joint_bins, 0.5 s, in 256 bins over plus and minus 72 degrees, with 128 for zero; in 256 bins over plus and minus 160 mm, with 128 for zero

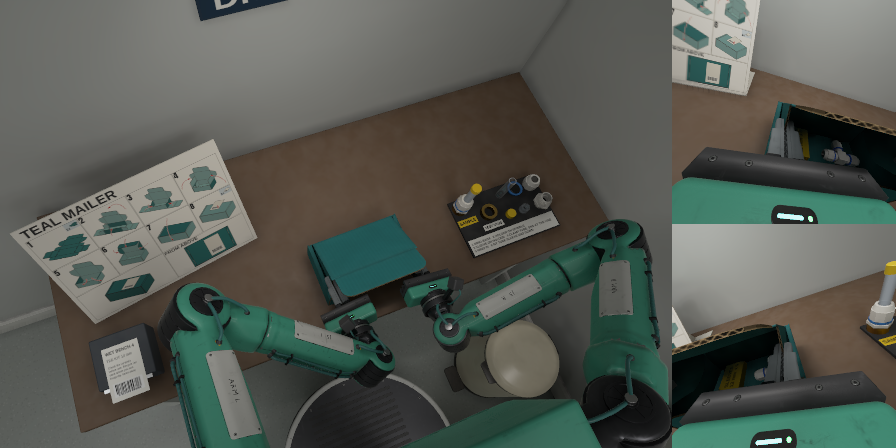R joints 56 47 -114 129 -34 -93 116, 479 -191 106, 96 -3 -27, -6 -99 -11, 2. L joints 73 6 -128 117 -3 -113 133, 479 4 105, 96 4 -29, 7 -99 9, 2. Torso joints 700. Base. Camera 270 161 1163, 30 -19 -94, -36 -93 8

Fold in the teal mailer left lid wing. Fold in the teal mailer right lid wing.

126 127 126 125 121 126 130 0 120 131 132 126 115 127 120 0 128 128 128 128
